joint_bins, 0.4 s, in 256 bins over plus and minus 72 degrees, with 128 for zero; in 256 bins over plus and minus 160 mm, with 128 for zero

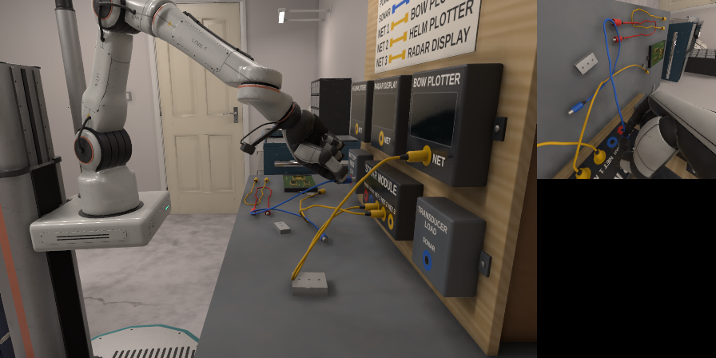R joints 29 15 109 -106 -50 11, 666 -201 984, 77 -31 -56, 10 93 -36, 2, tips 27 49 155, 26 81 157, 9 64 88, -14 62 79, -31 59 72. Torso joints 456. Base. Camera 448 -959 1175, 5 97 -23, 100 -5 -1

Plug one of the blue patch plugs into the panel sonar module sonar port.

129 136 121 127 122 127 0 128 128 128 128 128 128 128 128 128 128 128 128 128 128 128 128 128 128 128
